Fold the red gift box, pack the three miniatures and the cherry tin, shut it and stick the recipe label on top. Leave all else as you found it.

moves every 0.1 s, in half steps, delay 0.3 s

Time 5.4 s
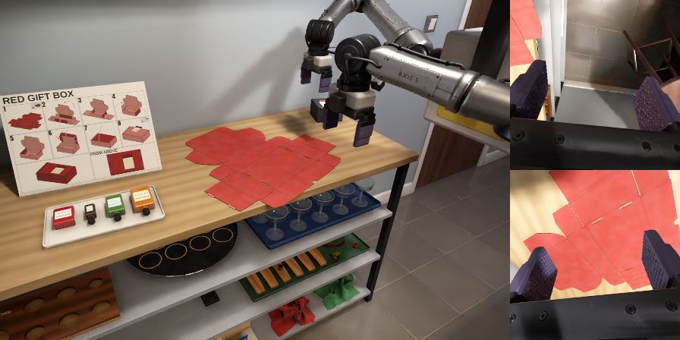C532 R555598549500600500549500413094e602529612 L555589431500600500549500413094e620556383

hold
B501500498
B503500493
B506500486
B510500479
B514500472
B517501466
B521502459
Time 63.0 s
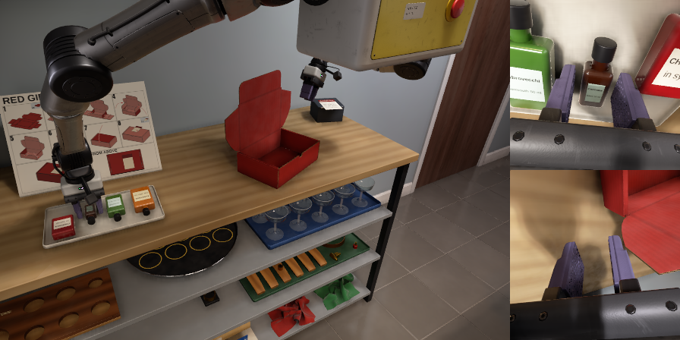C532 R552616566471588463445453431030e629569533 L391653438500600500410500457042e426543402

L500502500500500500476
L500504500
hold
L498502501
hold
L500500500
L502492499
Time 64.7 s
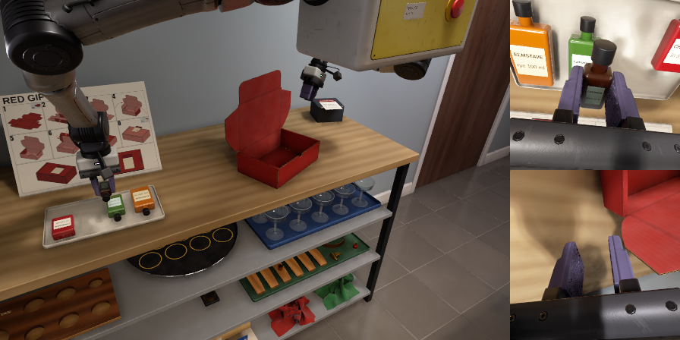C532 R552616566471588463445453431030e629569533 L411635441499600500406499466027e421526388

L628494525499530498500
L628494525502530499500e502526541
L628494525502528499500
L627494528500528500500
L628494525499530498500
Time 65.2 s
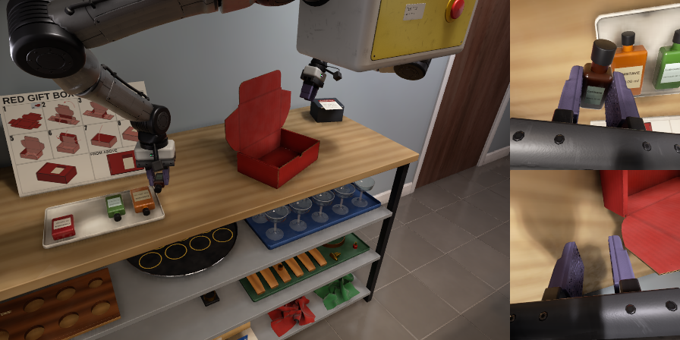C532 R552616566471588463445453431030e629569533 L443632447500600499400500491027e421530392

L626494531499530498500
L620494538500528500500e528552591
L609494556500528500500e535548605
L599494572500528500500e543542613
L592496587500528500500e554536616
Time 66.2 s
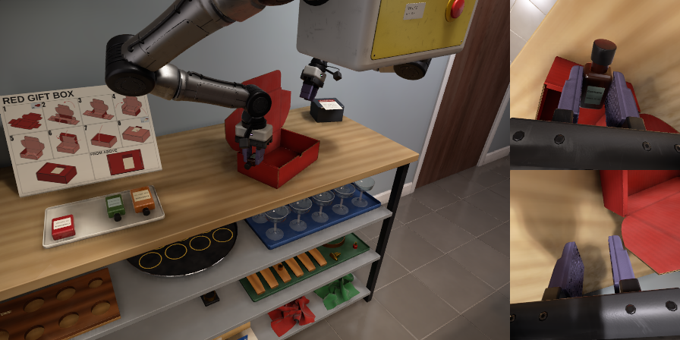C532 R552616566471588463445453431030e629569533 L507630477500600500411500546027e442554445

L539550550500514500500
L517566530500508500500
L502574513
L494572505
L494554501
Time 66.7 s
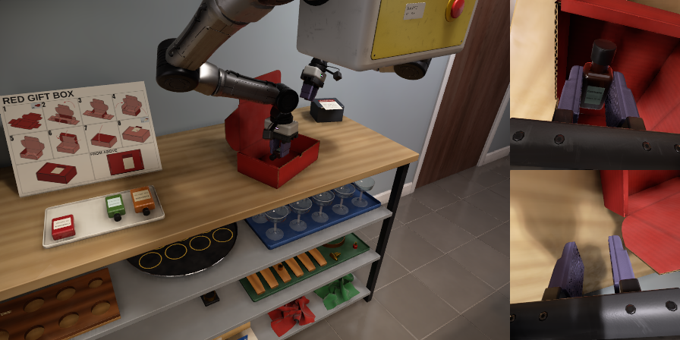C532 R552616567471588463445453431030e629569533 L524639496500600500421500561027e460561461

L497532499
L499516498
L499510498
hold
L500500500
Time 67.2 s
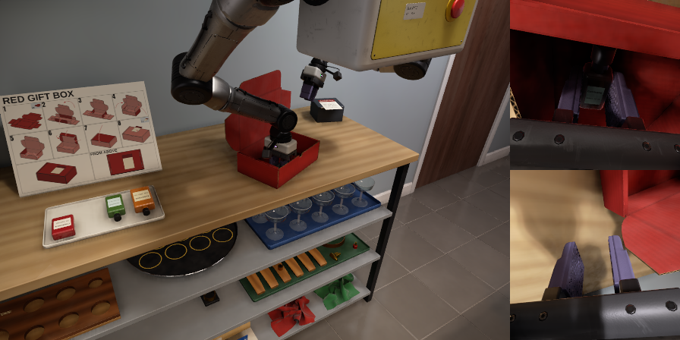C532 R552616566471588463445453431030e629569533 L524653498500600500422500562027e465566459

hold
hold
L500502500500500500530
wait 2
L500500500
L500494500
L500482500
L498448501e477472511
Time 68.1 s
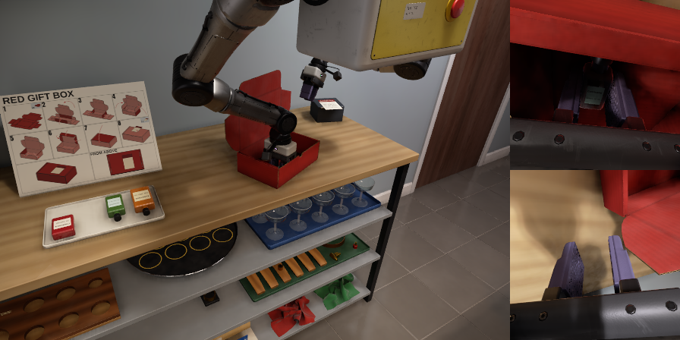C532 R552616566471588463445453431030e629569532 L524654497500600500422500562030e465566459

L496416497e460458515
L484408485500496500500
L469422464500492500500
L447446437500486500500
L430466418500482500500
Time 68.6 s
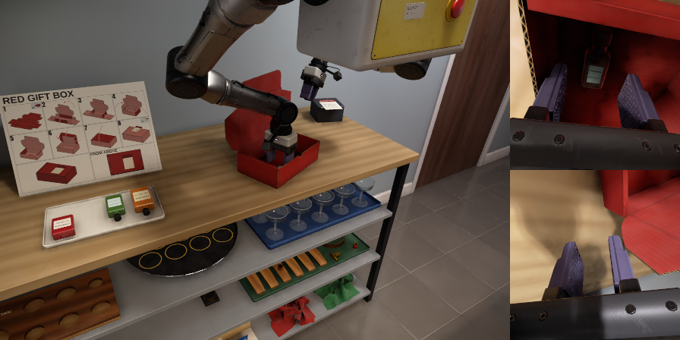C532 R552616566471588463445453431030e629569533 L523643497500600500421500562057e460561460

L419482406498478501500e423476408
L415492401498474501500e428474397
L413500402500470500500e434474385
L412504405500468500500
L406506419500468500500
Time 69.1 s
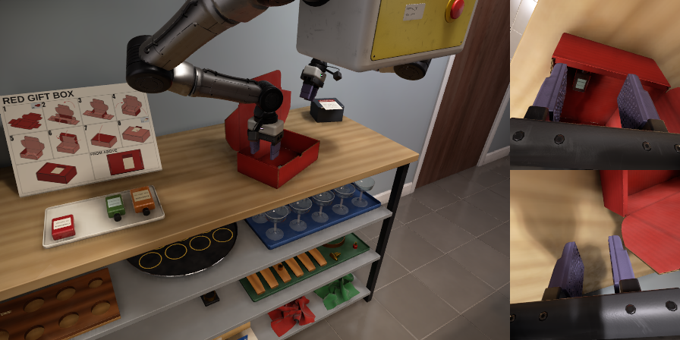C532 R552616566471588463445453431030e629569532 L506629477500600500412500548057e437552439

L395506437500466500500
L384506456500466500500e467446407
L377506470498466501500
L372506479498466501500
L371506480500466500500
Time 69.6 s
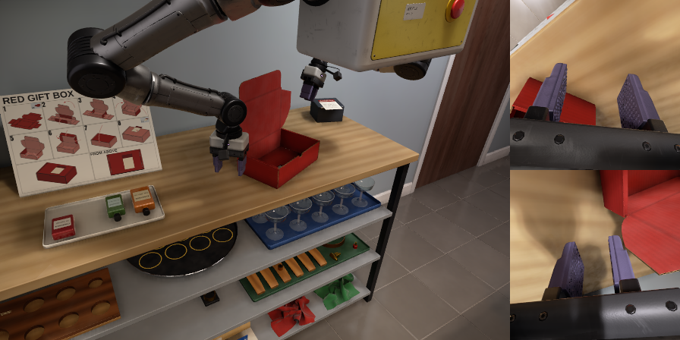C532 R552616566471588463445453431030e629569533 L480631455500600501402500519057e425541408

L371506480500466500500
L373506481500466500500e493466463
L371506482500466500500e494470474
L373508481500468500500e498480481
L382516481500472500500e499492494
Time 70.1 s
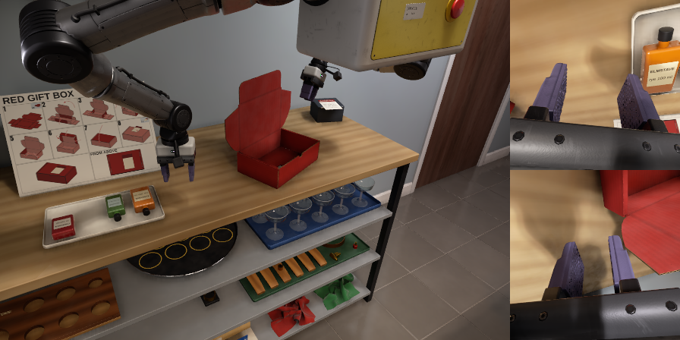C532 R552616566471588463445453431030e629569533 L445632449500600500401500486057e421530393

L394526482501476502500
L412540487501484502500
L433550490
L464536495500498500500
L490512498
